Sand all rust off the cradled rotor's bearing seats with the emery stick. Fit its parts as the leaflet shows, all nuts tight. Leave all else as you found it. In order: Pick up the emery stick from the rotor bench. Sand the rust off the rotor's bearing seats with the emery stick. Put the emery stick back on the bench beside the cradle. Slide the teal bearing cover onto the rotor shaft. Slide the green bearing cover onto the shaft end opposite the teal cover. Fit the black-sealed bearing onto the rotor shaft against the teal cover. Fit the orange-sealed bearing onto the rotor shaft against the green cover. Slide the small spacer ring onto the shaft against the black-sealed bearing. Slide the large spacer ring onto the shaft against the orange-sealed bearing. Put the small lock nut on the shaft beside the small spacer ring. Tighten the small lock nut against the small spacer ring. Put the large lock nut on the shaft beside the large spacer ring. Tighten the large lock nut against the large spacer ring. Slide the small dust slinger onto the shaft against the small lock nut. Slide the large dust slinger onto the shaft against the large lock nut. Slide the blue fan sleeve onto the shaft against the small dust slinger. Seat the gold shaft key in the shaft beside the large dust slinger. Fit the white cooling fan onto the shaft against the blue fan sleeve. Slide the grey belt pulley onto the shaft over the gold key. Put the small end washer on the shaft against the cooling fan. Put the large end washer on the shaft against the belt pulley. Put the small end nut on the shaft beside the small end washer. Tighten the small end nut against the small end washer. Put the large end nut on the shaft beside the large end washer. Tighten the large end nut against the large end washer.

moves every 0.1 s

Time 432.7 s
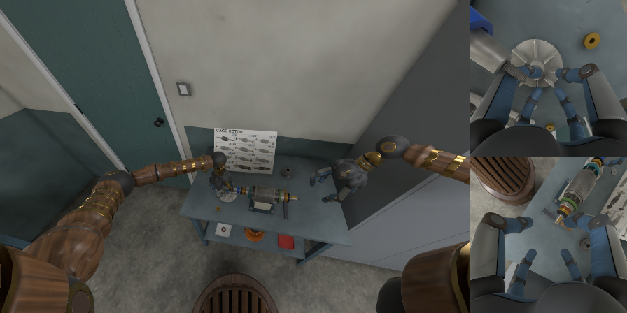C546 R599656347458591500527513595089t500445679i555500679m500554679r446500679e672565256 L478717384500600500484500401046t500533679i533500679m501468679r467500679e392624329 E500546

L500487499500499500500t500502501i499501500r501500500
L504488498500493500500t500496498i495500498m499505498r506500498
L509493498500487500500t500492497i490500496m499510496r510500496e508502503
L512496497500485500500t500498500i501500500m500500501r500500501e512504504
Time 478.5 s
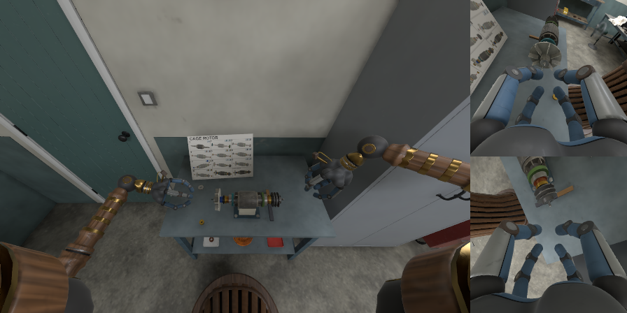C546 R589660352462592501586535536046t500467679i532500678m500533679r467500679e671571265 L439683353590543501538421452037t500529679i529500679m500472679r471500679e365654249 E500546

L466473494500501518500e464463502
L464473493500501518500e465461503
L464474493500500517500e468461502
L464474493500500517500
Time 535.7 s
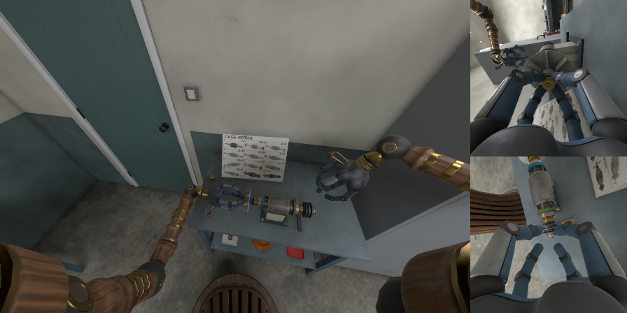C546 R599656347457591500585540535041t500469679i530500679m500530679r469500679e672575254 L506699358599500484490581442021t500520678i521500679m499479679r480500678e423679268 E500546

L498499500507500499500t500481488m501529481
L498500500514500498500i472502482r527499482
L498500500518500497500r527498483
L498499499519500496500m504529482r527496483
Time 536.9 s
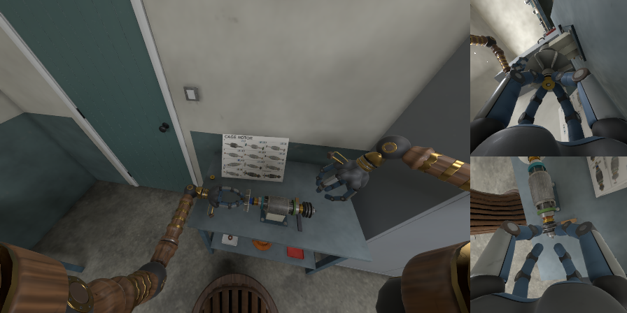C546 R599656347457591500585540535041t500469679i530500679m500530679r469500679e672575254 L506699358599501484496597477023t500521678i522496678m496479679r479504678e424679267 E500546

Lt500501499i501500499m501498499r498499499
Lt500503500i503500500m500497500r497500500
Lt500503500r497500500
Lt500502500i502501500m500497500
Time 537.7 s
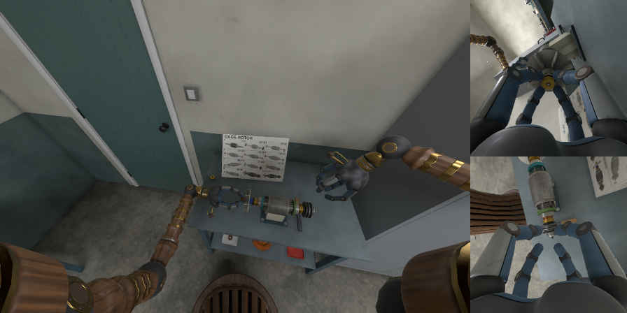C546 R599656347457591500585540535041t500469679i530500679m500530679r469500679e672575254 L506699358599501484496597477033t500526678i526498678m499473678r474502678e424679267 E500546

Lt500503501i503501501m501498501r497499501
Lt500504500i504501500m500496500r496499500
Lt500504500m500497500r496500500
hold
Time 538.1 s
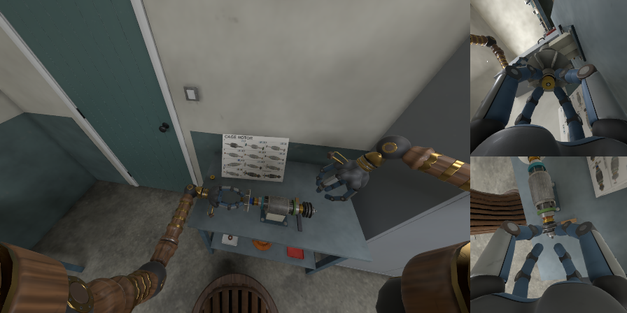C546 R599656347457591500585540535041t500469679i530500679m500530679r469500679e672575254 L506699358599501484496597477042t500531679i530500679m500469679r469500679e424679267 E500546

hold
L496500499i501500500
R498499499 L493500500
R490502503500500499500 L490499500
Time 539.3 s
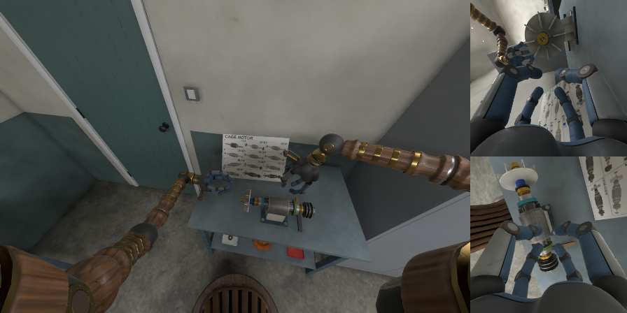C546 R566669362468595500591531529041t500469679i530500679m500530679r469500679e662578291 L490698381598496481494587452042t500531679i531500679m500469679r469500679e411665296 E500546

R460513517501502497500e475506546 L482493539485501503500
R460513517501502497500 L481491534485500505500
R457515518500502496500 L477488531485500507500
R453516519500503496500e460512550 L472484526485499509500
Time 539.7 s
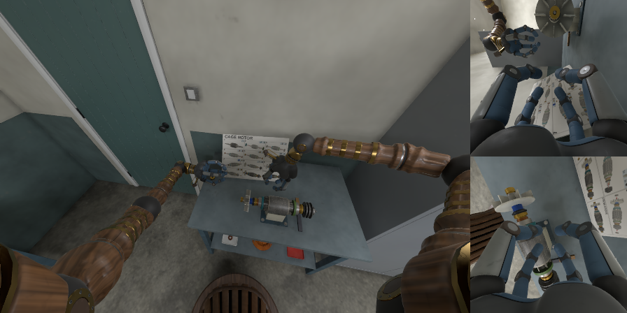C546 R546677371474597500593525526041t500469679i530500679m500530679r469500679e649581310 L479694398598498480487571431042t500531679i531500679m500469679r469500679e413649317 E500546

R452516521500503496500e458508548 L470481520486498512500
R453516521501503495500 L468480513488497513500e471489498
R453515520501502495500 L467478506489496514500e465493490
R453515520500502496500 L467477501490495514500e464497484
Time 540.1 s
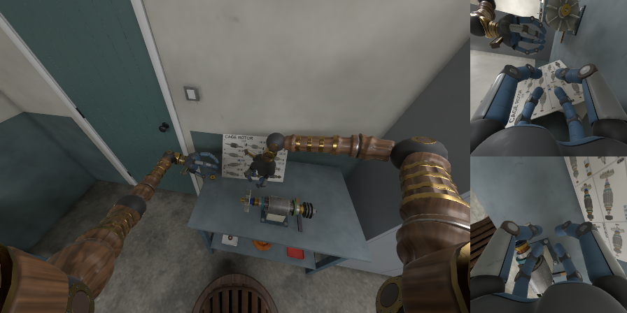C546 R529684379480598501595519523041t500469679i530500679m500530679r469500679e630585330 L468687404598512484480555419042t500531679i531500679m500469679r469500679e401645315 E500546

R453516520500503496500 L468477497491494514500e465498481
R454516521500503496500 L469477495491493515500
R454515521501502496500 L469476492492493515500
R454514521501502496500e443512524 L469477488492493514500
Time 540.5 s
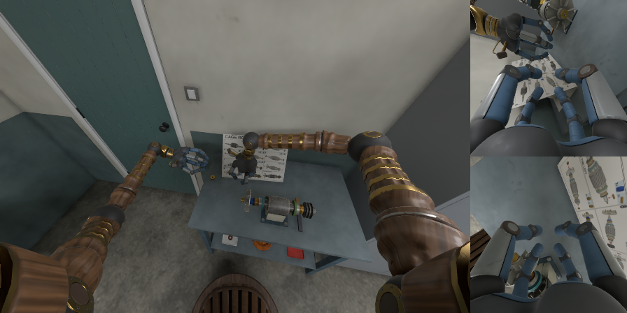C546 R506692389487599500597513518041t500469679i530500679m500530679r469500679e607590343 L452677402593535492478536409042t500531679i531500679m500469679r469500679e385645304 E500546

R454513521501503497500e442508521 L469478485492492513500
R454513521501503497500 L470480482492492513500
R454513520501502496500 L470480478491492514500
R454513520501502496500e433511510 L471482475491492514500e473489480
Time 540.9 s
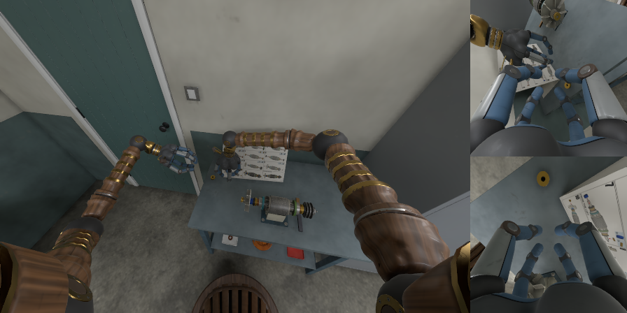C546 R486698399493600500599507515041t500469679i530500679m500530679r469500679e581594351 L438669394585553498485520403042t500531679i531500679m500469679r469500679e373644293 E500546

R454512521501503497500e431510506 L471483472492492513500e473488479
R455513521501503497500e430512500 L471484469492492513500
R459515519501502497500e429514495 L473486467492493512500
R464517516501502497500e431515489 L475488466492493512500
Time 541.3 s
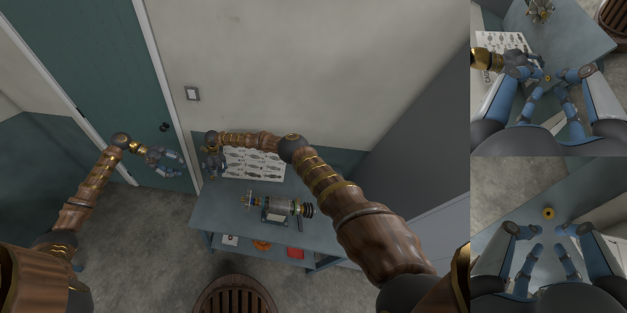C546 R467705408499600499599501511041t500469679i530500679m500530679r469500679e552599351 L426663381573568502496506400042t500531679i531500679m500469679r469500679e362640280 E500546

R474517512e446514487 L474488463491492512500
R485515507 L473489458491492512500
R496508503502500500500 L474489456492492513500
L474489456492491513500e481485471
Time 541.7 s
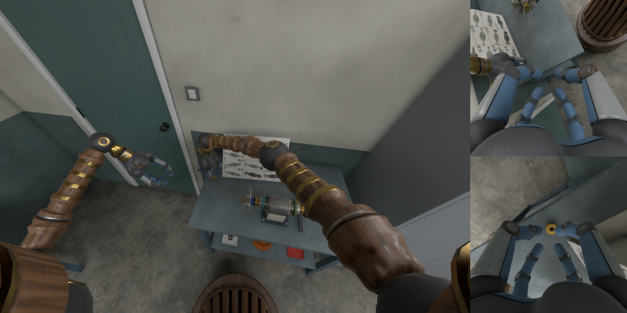C546 R461711411500600499599500510041t500469679i530500679m500530679r469500679e536603347 L414659363558581502511495401042t500531679i531500679m500469679r469500679e355637266 E500546

L473490455492491513500e472471468
L473491457493491512500e473469468
R501499499 L478492464494493510500e483479476
L485494474495495507500e492488485
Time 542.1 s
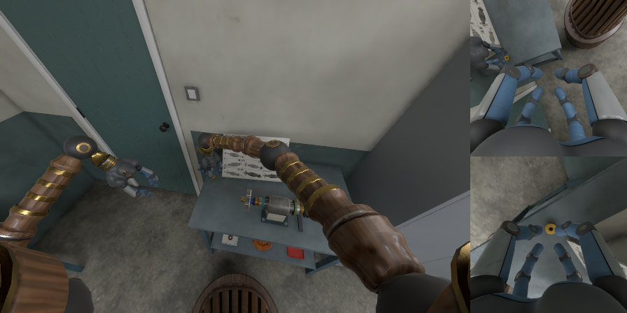C546 R461710411500600500599500510041t500469679i530500679m500530679r469500679e536603348 L402656347544590502525490404042t500531679i531500679m500469679r469500679e345627251 E500546

L493496487
hold
hold
L501499499
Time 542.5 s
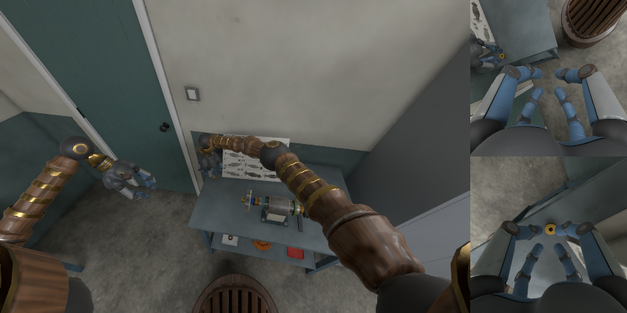C546 R461711411500600500599500510041t500469679i530500679m500530679r469500679e536603347 L401656345543591501526488404042t500531679i531500679m500469679r469500679e344626249 E500546

hold
L501499498
R502499498 L502499498
R503499498 L503499498
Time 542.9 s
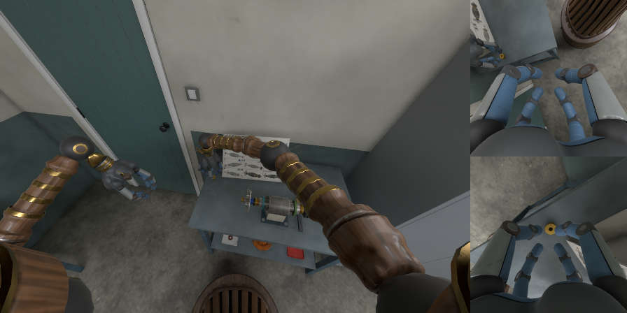C546 R461711411500600500599500510041t500469679i530500679m500530679r469500679e536603347 L401656344543590500526488404042t500531679i531500679m500469679r469500679e344626249 E500546

R503499498
hold
R502498498 L502499499
hold
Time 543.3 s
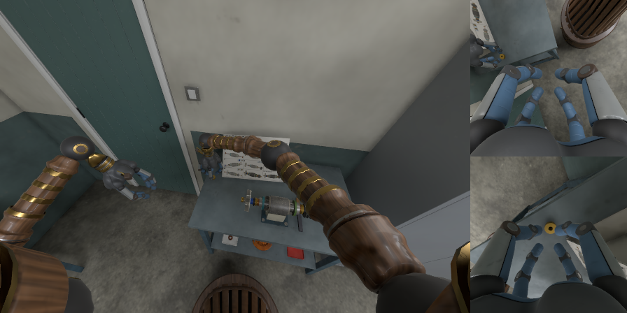C546 R461711411500600500599500510041t500469679i530500679m500530679r469500679e537603348 L402656344543590500526488404042t500531679i531500679m500469679r469500679e344626249 E500546

R501501499
R502511500
R503520501
R503524501
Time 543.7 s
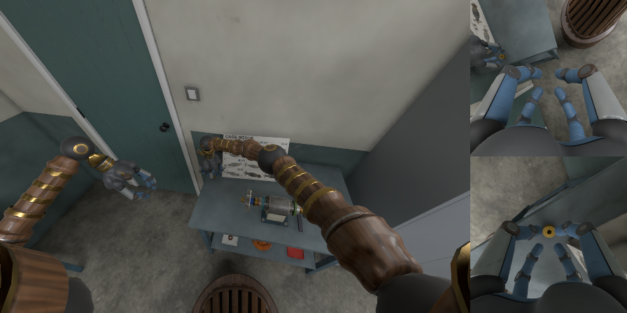C546 R462716412500600500599500510041t500469679i530500679m500530679r469500679e534607346 L402656344543590500526488404042t500531679i531500679m500469679r469500679e344626249 E500546

R502522500
R502515499
R501506499
hold
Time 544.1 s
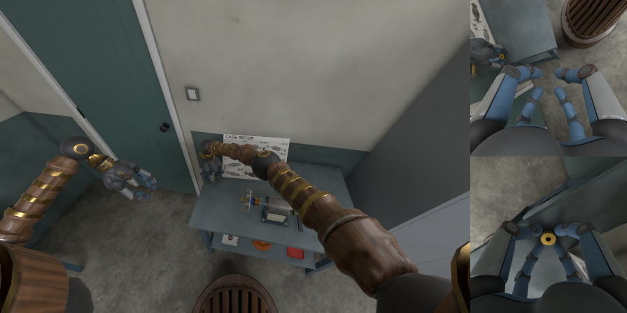C546 R462723412500600500599500510041t500469679i530500679m500530679r469500679e529611343 L402656344543590500526488404042t500531679i531500679m500469679r469500679e344626249 E500546

hold
Rt500503500i497500500m500497500r503500500
Rt500509500i491500500m500491500r509500500
Rt500505500i497500500m500497500r504500500
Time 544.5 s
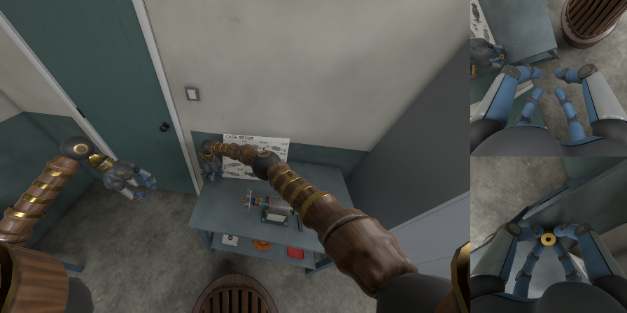C546 R462723412500600500599500510035t500473679i528500679m500528679r472500679e529611343 L402656344543590500526488404042t500531679i531500679m500469679r469500679e344626249 E500546

Rt500505497i492500496m500492496r508500496
R502499498t500510495i484500492m500484492r516500492
Rt500516492i477500488m500476488r523500488
R502498498m500479489r521500489
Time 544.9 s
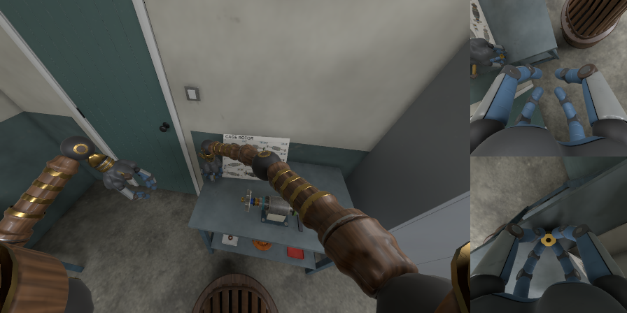C546 R462723412500600500599500510025t500477678i522500677m500522678r477499677e529611342 L402656344543590500526488404042t500531679i531500679m500469679r469500679e344626249 E500546

R501496498
R501493498
R502490498i480499489r521501489
R502487498m501479489
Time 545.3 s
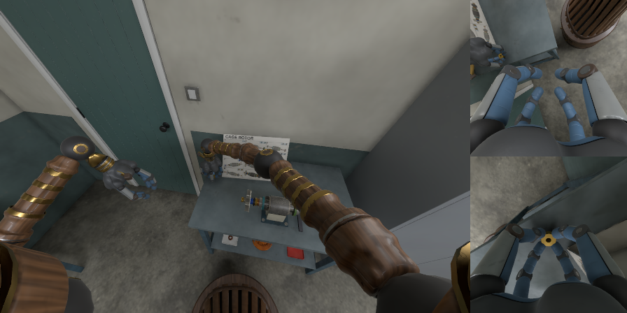C546 R462721412500600500599500510025t500478678i522500677m499522678r477499678e531610344 L402656344543590500526488404042t500531679i531500679m500469679r469500679e344626249 E500546

R502485498
R501484498
R501489499
Re492497499
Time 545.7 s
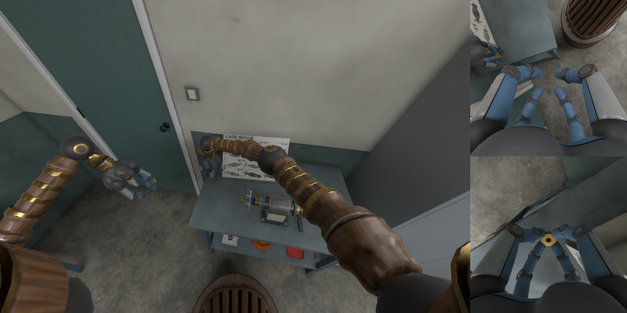C546 R462716412500600500599500510025t500478678i522500677m499522678r477499678e534607346 L402656344543590500526488404042t500531679i531500679m500469679r469500679e344626249 E500546

hold
hold
R508492497500498502500
R517486495501496504500
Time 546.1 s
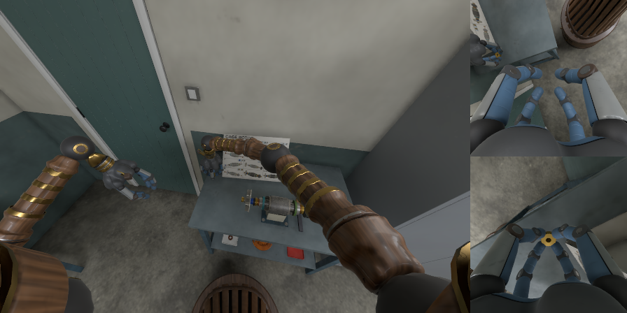C546 R464714412498600501599501512025t500478678i522500677m499522678r477499678e537606347 L402656344543590500526488404042t500531679i531500679m500469679r469500679e345626249 E500546

R528484493502494506500e554489512
R535487491502491508500e560489510
R539489490502490509500e564493504
R542491488503489510500i480498489m502479488r521502488e568499498
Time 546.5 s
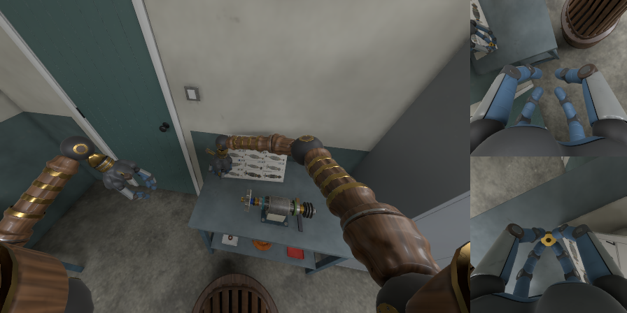C546 R475710409488599504597510523025t500478678i522500677m499522678r477499678e564601351 L402656344543590500526488404042t500531679i531500679m500469679r469500679e344626249 E500546

R545492487504488510500e571502491
R549492487504487511500e572505484
R552492486505486512500e572507478
R554494486506487512500e570509472
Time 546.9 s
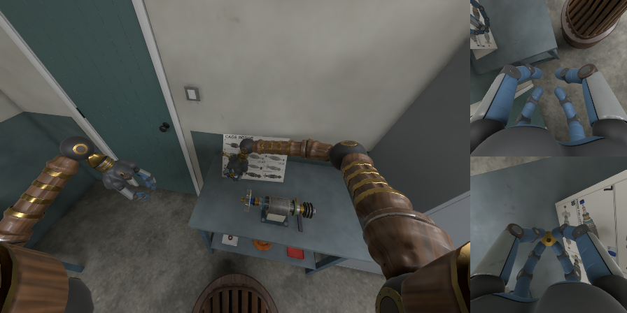C546 R498706403469595508586524545025t500477678i523500678m500522678r478500678e597601345 L401656344543590500526488404042t500531679i531500679m500469679r469500679e344626249 E500546

R554494485506487511500e566511466
R553493484507488511500e562512461
R553493483507489511500e558513456
R553493483508489511500e553515452
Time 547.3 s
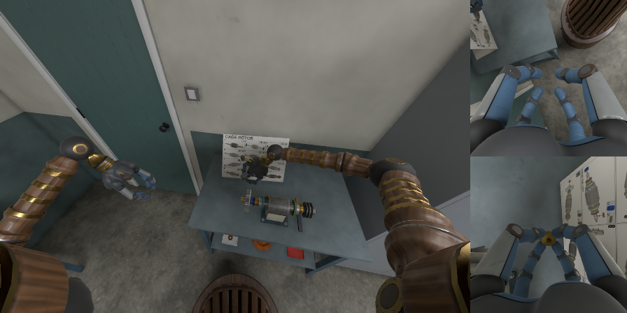C546 R520703397453587511572531562025t500477678i523500678m500522678r478500678e626605328 L401656344543590500526488404042t500531679i531500679m500469679r469500679e343626249 E500546

R553493483508490511500e548516449
R553493483508491511500e542519446
R553492483508491511500e535522444
R552492482508491510500m500479488r520500488
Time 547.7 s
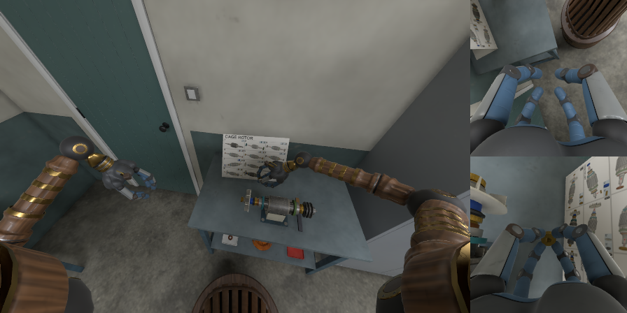C546 R542699390438577515557532576025t500477678i523500678m500522678r478500678e646612304 L401656345543590500526488404042t500531679i531500679m500469679r469500679e343626249 E500546

R551492482509492510500
R551493482509493510500
R551493482508493510500e509524449
R551493482509493510500e504522455
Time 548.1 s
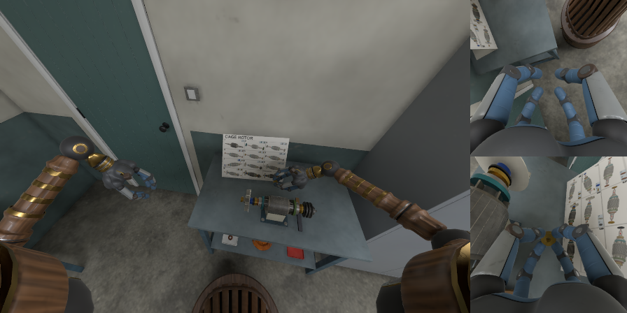C546 R564695383425564518544528585025t500477678i523500678m500522678r478500677e654623279 L401656345543590500526488404042t500531679i531500679m500469679r469500679e343626250 E500546

R551493481509494510500e500522458
R550494479509494510500e497521463
R549495478510494511500e494519469
R549496477511494511500e492519474
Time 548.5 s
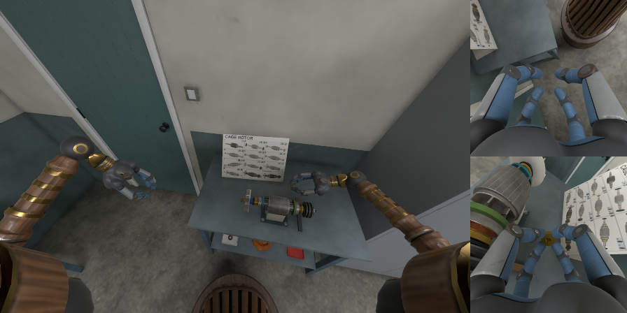C546 R585692375415549520533520592025t500477678i523500678m500522678r478500677e653633261 L401656345543590500526488404042t500531679i531500679m500469679r469500679e343626250 E500546

R548497475512494511500e491517480
R545500472512493511500e490516485
R542502470512494512500e490515490
R536505467513494512500
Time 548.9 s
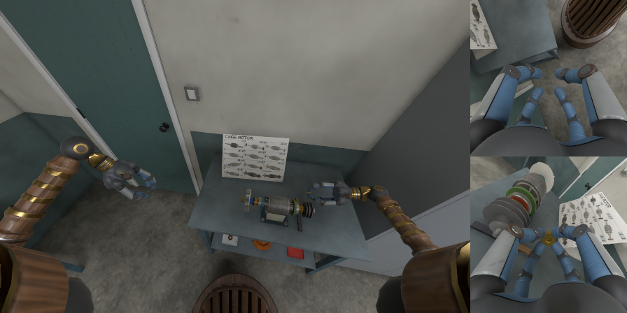C546 R602691365407532520524508597025t500477678i523500678m500522678r478500677e649640252 L401656345543591500526488404042t500531679i531500679m500469679r469500679e343626250 E500546

R530508464513494512500
R521513461513495512500
R513516460513495512500e489512497
R507515464512496510500e492509500
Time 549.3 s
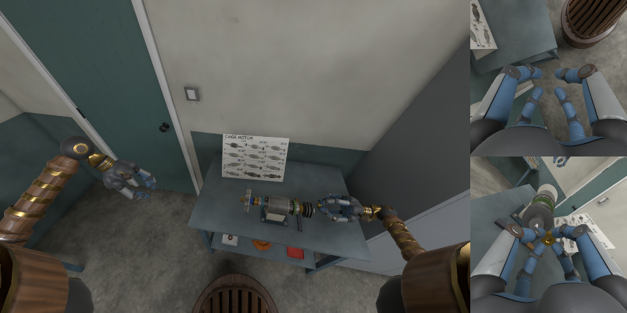C546 R613696347402508519518489598025t500477678i523500678m500522678r478500677e643647247 L401656345543591500526488404042t500531679i531500679m500469679r469500679e343626250 E500546

R503513471509496508500e491509503
R497509481505497506500e492509503
R494504491502498503500
hold
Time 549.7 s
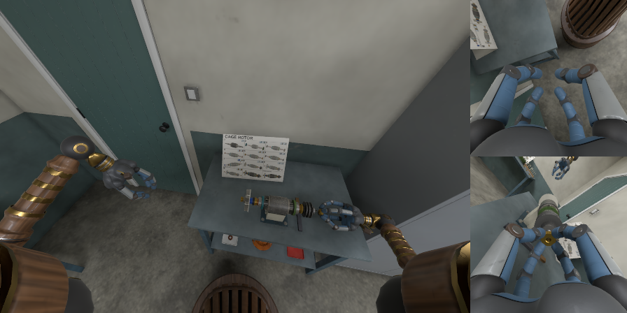C546 R612699340401500517517482597025t500477678i523500678m500522678r478500677e640651246 L401656345542591500526488404042t500531679i531500679m500469679r469500679e343626250 E500546

hold
hold
hold
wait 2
R499499499
